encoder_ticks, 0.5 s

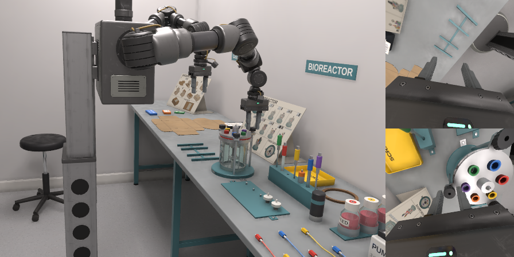R joints 101 -9 -127 62 -60 27 -105, 600 -11 198, 0 0 -100, -100 0 0, 32. L joints 122 43 -121 121 -72 15 97, 455 307 308, 0 0 -100, -92 -39 0, 60. Torso joints 807. Base. Camera -116 -1385 552, 30 92 -24, 95 -30 5
3202,1942,604,2758,1371,2356,857,32,3434,2540,676,3428,1233,2224,3155,60,807,0,0,2048

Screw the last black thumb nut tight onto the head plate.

3222,1933,557,2778,1428,2383,322,14,3434,2540,676,3428,1233,2223,3155,60,806,0,0,2048
